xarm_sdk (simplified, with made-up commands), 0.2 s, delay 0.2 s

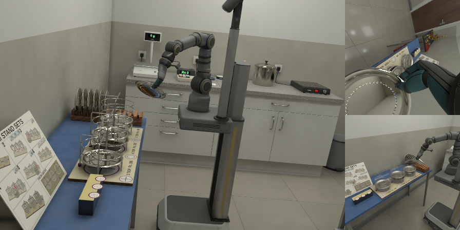R 340 313 1135, 46 -24 -86, 2 96 -27, 0, tips 13 34 104, 17 46 105, 4 45 105. Base. Camera 329 2054 1511, -5 -96 -29, -99 3 10
arm.set_servo_cartesian([339.6, 313.2, 1135.4, -162.7, 26.3, -173.2])
arm.set_gripper_position(0)
arm.move_thumb(13.0, 34.0, 104.4)
arm.move_index(17.0, 46.0, 105.1)
arm.move_middle(3.9, 45.2, 105.1)
base.move(0.0, 0.0, 0.0)

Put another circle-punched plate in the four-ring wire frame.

arm.set_servo_cartesian([266.5, 391.8, 1070.2, -145.5, 17.8, -129.4])
arm.move_thumb(14.7, 51.1, 97.3)
arm.move_index(16.6, 34.7, 100.2)
arm.move_middle(3.8, 41.9, 103.7)
base.move(0.0, -0.1, 0.0)
